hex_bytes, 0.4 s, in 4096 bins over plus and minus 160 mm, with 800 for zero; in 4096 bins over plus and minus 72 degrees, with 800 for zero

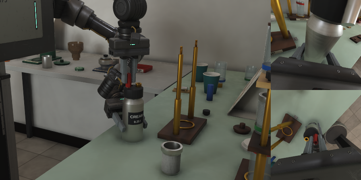R -15 254 957, -1 100 0, -91 0 -42, 17. L 3 408 960, 41 34 -85, -90 0 -43, 66. Camera 454, 1 29 96, 100 -2 0

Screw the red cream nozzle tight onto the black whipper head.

7FB8038047FE803CF9FFD8008008008008008007EB
